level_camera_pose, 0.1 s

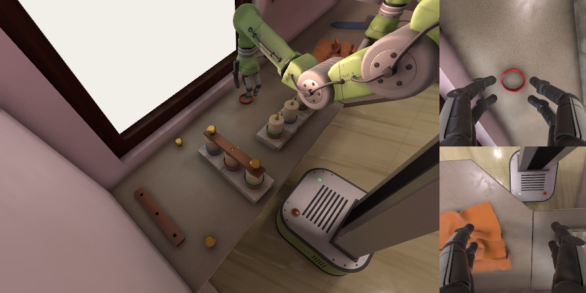R 466 465 667, 0 100 0, -69 0 -72, 126, tips 18 -74 147, 18 74 147, -18 74 147, -18 -74 147. L 56 547 662, 0 100 0, 41 0 -91, 56, tips 19 36 146, 18 -36 146, -18 -36 146, -18 36 146. Base. Camera 603, -7 81 58, 100 9 0
R617616417500600500431500428126t500500500i500500500m500500500r500500500 L514637416500600500541500409056t500500500i500500500m500500500r500500500 B500500500

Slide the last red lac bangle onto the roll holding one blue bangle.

R616616417 L514637416500600500541500409057i500499500
